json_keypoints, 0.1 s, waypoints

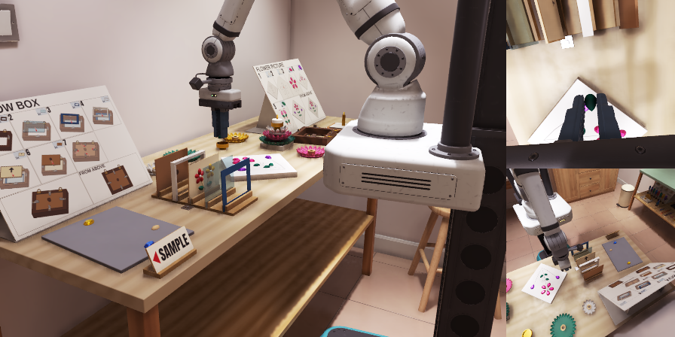R 509 -38 901, 0 1 -100, 98 -21 -1, 13. Base. Camera -43 1089 1200, 36 -88 -31, -93 -37 0
{"arm": {"points": [509.7, -38.9, 1020.8, 492.9, -34.3, 900.9, 525.4, -41.4, 900.7]}, "base": [0.0, 0.0, 0.000]}

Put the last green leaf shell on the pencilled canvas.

{"arm": {"points": [475.8, -116.3, 1017.3, 459.3, -116.0, 897.3, 492.3, -115.8, 897.4]}, "base": [-0.2, 0.0, 0.000]}
